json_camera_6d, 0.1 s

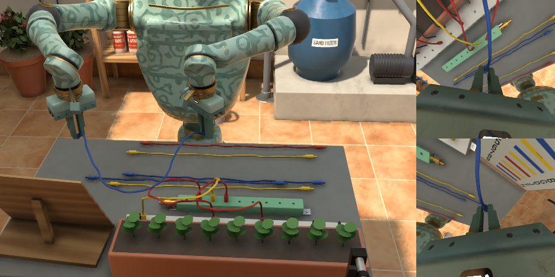R -346 -16 1316, 0 78 62, -82 35 -45, 11. L -4 -18 1327, 7 80 59, -61 -44 66, 11. Base. Camera 993, -3 -82 -57
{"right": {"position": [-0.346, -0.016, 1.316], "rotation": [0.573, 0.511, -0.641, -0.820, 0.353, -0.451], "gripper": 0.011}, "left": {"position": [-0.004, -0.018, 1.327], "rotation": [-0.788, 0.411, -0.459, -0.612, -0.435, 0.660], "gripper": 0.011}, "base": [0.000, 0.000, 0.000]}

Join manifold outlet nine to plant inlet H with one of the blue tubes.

{"right": {"position": [-0.312, -0.011, 1.306], "rotation": [0.523, 0.423, -0.740, -0.850, 0.330, -0.411], "gripper": 0.000}, "left": {"position": [-0.013, -0.017, 1.326], "rotation": [-0.720, 0.352, -0.598, -0.693, -0.392, 0.604], "gripper": 0.000}, "base": [0.000, 0.000, 0.000]}
